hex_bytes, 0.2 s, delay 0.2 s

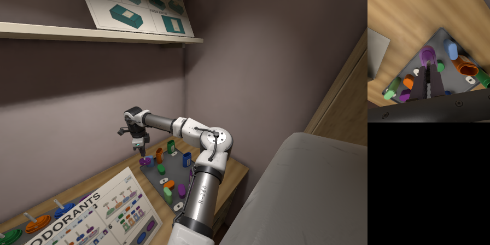R -213 467 473, 0 100 1, -16 -1 99, 7. Base. Head -42 31. Camera 650, 0 51 86, 100 0 0

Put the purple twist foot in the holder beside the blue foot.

AA07508048007FF6DBEFE800800800800800
